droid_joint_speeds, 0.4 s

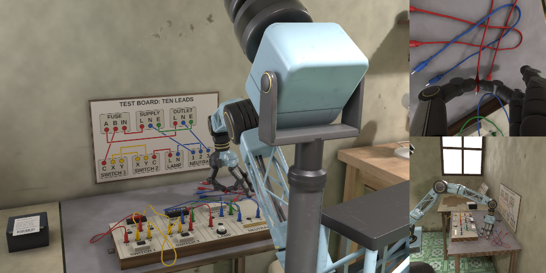R joints 2 36 -23 77 7 72 116, 767 -232 861, -9 -8 -99, -75 -65 12, 4, tips 0 -16 158, 30 99 174, 0 12 160, -30 97 176. Torso joints 238. Camera -469 645 1519, 82 -51 -27, -53 -85 0

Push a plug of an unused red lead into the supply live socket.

[0.05, -0.06, 0.05, -0.02, 0.11, -0.04, -0.06, 1.00, 0.000, 0.003, -0.002, 0.000, -0.010, 0.005, 0.000, -0.004, -0.002, 0.000, -0.003, 0.000, 0.000]
